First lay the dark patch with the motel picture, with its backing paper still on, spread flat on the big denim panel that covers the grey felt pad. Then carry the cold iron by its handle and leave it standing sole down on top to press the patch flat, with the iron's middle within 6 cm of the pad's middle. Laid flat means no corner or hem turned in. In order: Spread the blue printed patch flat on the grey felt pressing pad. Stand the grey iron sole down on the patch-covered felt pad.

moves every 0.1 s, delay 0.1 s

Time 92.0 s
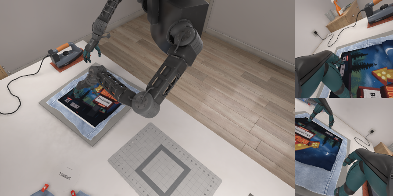C551 R410716519500600500427500432075t515505624i521586626m504604625r488589622e463636614 L414721440499600500600501494096t515512623i521394624m504394625r487393622e504664374

R473478511501518500500m500488500 L532492466
R473478510501518500500t500501500m500493500 L531492467500500499500
R473480510500517500500t500514500i500492500m500501500 L530493468
R473482510500517500500t500499500i500500499m500497500 L529493470e533481479
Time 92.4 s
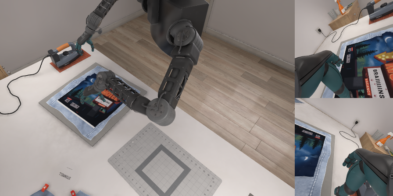C551 R397704525501600501410501457067t515507624i521587626m504591625r488588622e461635613 L429717424499600500600501494096t515512623i521394624m504394625r487393622e524658360

R474485511501518500500t500497500i500502500 L527493471
R474486510501518500500 L526494471500500499500
R474488510501518500500 L526495472
R475490510501518500500 L525495474
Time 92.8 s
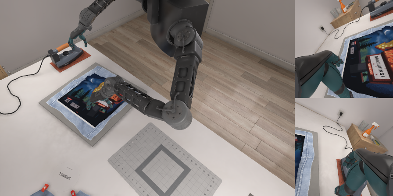C551 R386698529501600501402501482066t515507624i521588625m504588625r488588622e457639610 L441714411500600500600500493096t515512623i521394624m504394625r487393622e538650353

R475492510501517500500 L523495475
R475494510500517500500 L522496477
R476496510500518500500 L521497478
R476498510501518501500 L521497479
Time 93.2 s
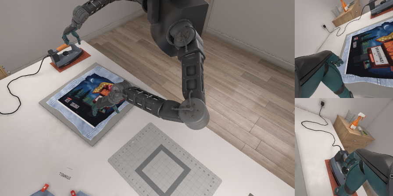C551 R376695533502600501400502505066t515507624i521588626m504588625r488588622e453642606 L450712402500600500600500494096t515512623i521394624m504394625r487393622e548644350

R476500510501518500500 L519497479500500499500
R476502510501518500500e486508483 L518498481
R476503510501518500500 L517498482
R476503510501517501500 L518499482
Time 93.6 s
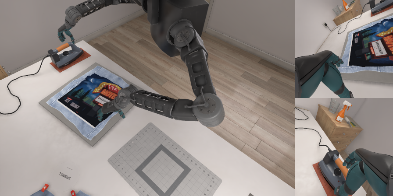C551 R366695537502600501405502531066t515507624i521588626m504588625r488588622e448647600 L458711393501600500600499493096t515512623i521394624m504394625r487393622e559636349

R477504509501517500500 L518499481
R477504510501518500500 L517498482
R475504510501517501500 L516498483
R476507511501515500500 L514499485500501499500
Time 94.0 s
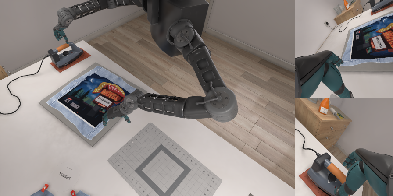C551 R356696542503600502416501555066t515507624i521588626m504588625r488588622e442650591 L466710386501600500600499494096t515512623i521394624m504394625r487393622e568629350

R478510510500510500500 L510499490
R481511509 L504499494
R489507505500501501500
R497503502
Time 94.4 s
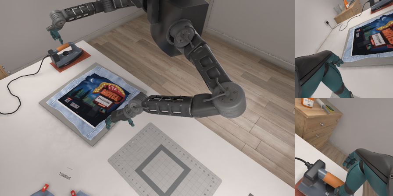C551 R346700546503600501426501567066t515507624i521588626m504588625r488588622e437652583 L470710381501600500600499493096t515512623i521394624m504394625r487393622e572625351

hold
hold
hold
hold
L497502512500495500500t500488501i500512501m500512500r500512500
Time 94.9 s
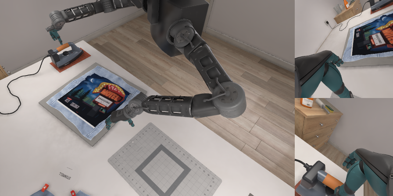C551 R346700546502600502426501567066t515507624i521588626m504588625r488588622e437653583 L470710381501600500600499493096t515512623i521394624m504394625r487393622e572625351

L493505525500490500500
L489507537500487501500t500486501i500513500m500512500r500511500
L487508543499485501500i500504500m500505500
L486507547499483501500i500504500m500505500r500504500
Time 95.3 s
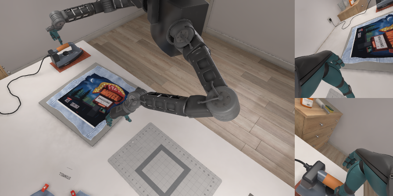C551 R346700546502600502426501567066t515507624i521588626m504588625r488588622e437653583 L467712392501600500600499507075t515498627i521408625m504407625r488406622e563635350

L485507548500482501500t500503499m500501500r500504500e453542504
L485507548500482501500t500497500i500507500m500505499e448544510
L486508547499482501500t500499500i500501500m500501500e446547518
L487509548499482501500t500491500i500504500m500502500e446549527
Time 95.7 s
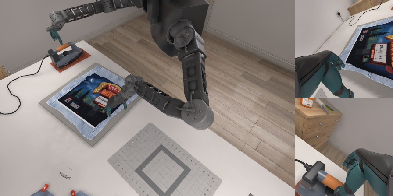C551 R346700546502600502426500567066t515507624i521588626m504588625r488588622e437653583 L461715410500600500595500530072t515497625i521412625m504410625r488410622e547649352

L486509548499482500500t500501499i500497500m500499500e447547535
L486508548499482500500e450544542
L486508548500483500500e454539547
L487509549500483501500e458535551
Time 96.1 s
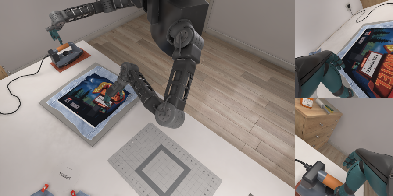C551 R346700546502600502426500567066t515507624i521588626m504588625r488588622e437653583 L455719430499600499584501554068t515494624i521412625m504411625r488410622e525669366

L487509548499483501500e462530555
L487510545499485500500e470524554
L488512540500487500500e477518549
L490516533500490501500
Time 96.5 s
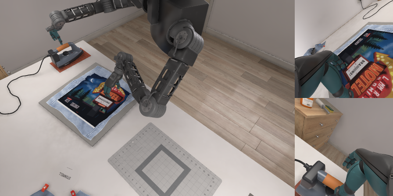C551 R346700546502600502426500567066t515507624i521588626m504588625r488588622e437653583 L449723450499600499568502573070t515496624i521411625m504411625r488410622e509682388

L493519527500494501500
L495520520
L496520514
L497518507
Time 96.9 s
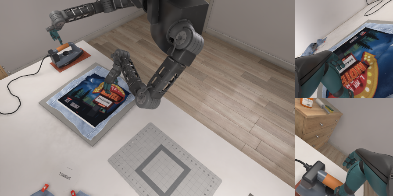C551 R346700546502600502426500567066t515507624i521588626m504588625r488588622e437653583 L446731463498600498560502580070t515496624i521411625m504411625r488410622e505687404

L499515503500500500500
L500513501
L501512500
L500507500
